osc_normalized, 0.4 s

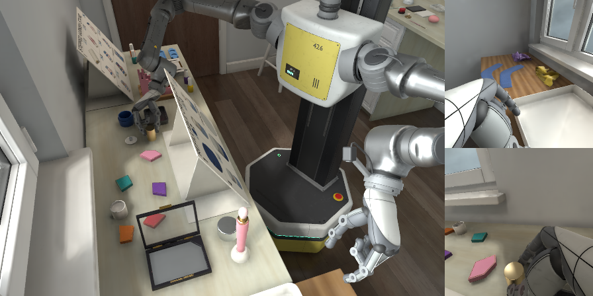R 618 -272 787, 23 63 -74, 94 -34 0, 13, tips 15 29 134, 17 70 135, 7 47 76, -11 44 68. L 645 498 980, 50 -24 -83, -43 -90 0, 35, tips 13 -15 134, 16 -86 136, 7 -47 80, -11 -44 71. Base. Camera 1007 582 1558, -47 -55 -69, -76 66 0

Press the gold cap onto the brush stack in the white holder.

[0.000, -0.007, 0.229, 0.009, -0.007, -0.016, 0.99, 0.000, 0.000, 0.000, 0.001, -0.007, -0.003, 0.001, 0.001, -0.017, 0.000, 0.006, -0.025, 0.000, 0.000, 0.000, 0.000, 0.000, 0.000, 0.32, 0.000, 0.000, 0.000, 0.000, 0.000, 0.000, 0.000, 0.000, 0.000, 0.000, 0.000, 0.000, 0.000, 0.000, 0.000]
